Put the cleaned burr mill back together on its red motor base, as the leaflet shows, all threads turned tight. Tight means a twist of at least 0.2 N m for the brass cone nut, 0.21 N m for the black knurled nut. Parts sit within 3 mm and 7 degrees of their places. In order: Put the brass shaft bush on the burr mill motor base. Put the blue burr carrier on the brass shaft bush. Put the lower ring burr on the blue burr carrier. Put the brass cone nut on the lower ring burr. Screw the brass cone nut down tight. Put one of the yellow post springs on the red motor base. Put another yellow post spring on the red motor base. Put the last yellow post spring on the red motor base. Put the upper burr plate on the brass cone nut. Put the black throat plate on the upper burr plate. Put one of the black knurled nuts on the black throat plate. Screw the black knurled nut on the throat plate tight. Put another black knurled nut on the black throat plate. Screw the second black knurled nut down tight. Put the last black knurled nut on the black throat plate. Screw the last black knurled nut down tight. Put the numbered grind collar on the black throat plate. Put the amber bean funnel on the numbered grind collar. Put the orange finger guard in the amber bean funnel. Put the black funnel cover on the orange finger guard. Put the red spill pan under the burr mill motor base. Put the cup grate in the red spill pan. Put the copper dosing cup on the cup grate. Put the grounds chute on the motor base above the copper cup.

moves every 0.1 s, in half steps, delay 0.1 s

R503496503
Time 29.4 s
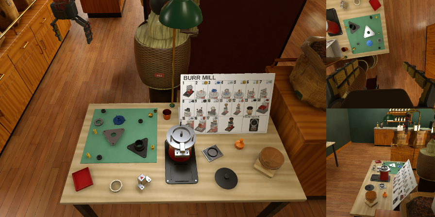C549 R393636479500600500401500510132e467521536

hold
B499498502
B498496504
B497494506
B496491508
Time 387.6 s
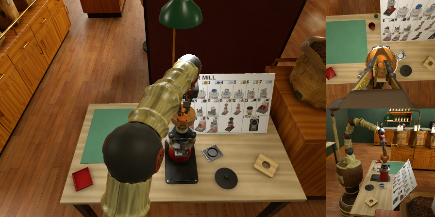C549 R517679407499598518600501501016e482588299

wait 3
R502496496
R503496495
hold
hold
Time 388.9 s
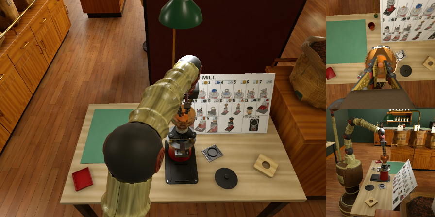C549 R517680407499598518600501501016e483588299

R502506496
R500506497
R500506497499500498500
R500508497
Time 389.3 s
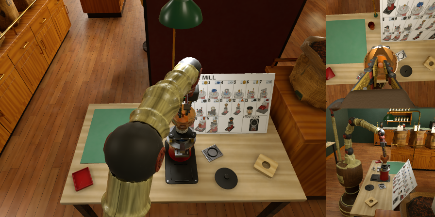C549 R517682407499598518600501501016e483588300

R500508497
R500508497
R500508497
R502508496
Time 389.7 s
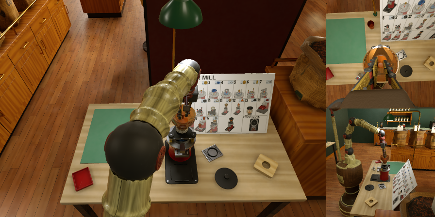C549 R517684407500599517600500501016e483588301

R502506496
R500504497
hold
hold
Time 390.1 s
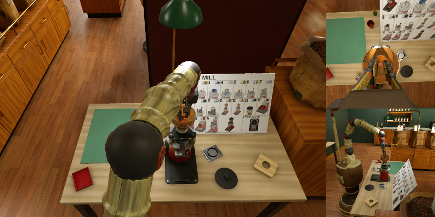C549 R517686407500599517600500501016e483589301

R500496497
hold
hold
hold
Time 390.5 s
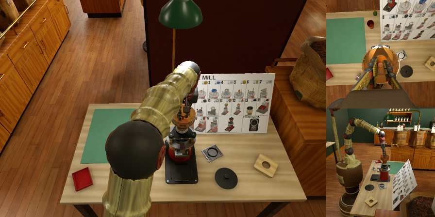C549 R517686407500599517600500501016e483589301

R502498496500500500510
hold
hold
hold
R500496497
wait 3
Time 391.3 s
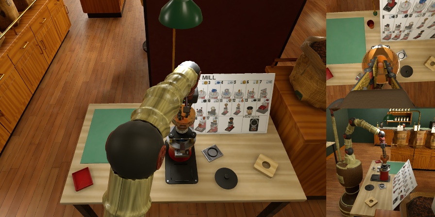C549 R517686407500599517600500501017e483589301

hold
hold
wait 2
R500484497
R502466496
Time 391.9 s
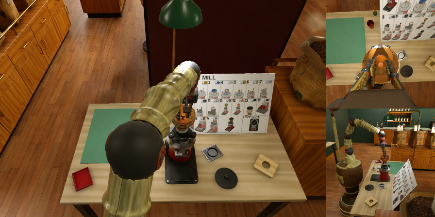C549 R517686407500599517600500501027e483589301

R506448492
R517442486498500501516
R540454473
R561474458496500501500
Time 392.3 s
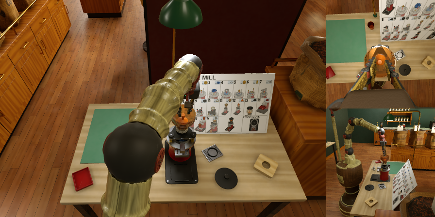C549 R518679406500599517600500501027e483587299

R578492447493500501500
R584502442492500499500
R575518446492500499500
R563534454493500498500
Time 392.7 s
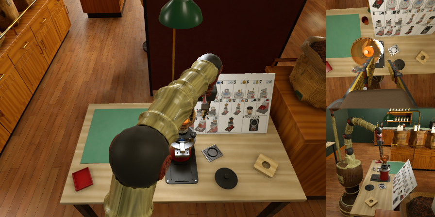C549 R534675396499599513600501501043e486587297

R554562461
R547582466496502498500
R543594467494500499500
R543594467496500498500
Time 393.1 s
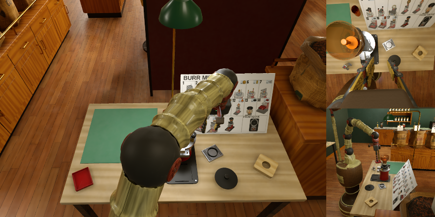C549 R546687388499600509600501500043e491589298

R543594465496500498500
R543594465496500498500
R543594467496500498500
R543594467
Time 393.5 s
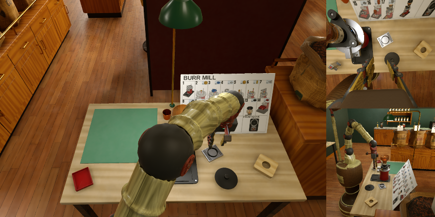C549 R554705382499600506600501500043e498593303

R543594467496500498500
R543594467
R541590471497500497500
R538584471497500497500
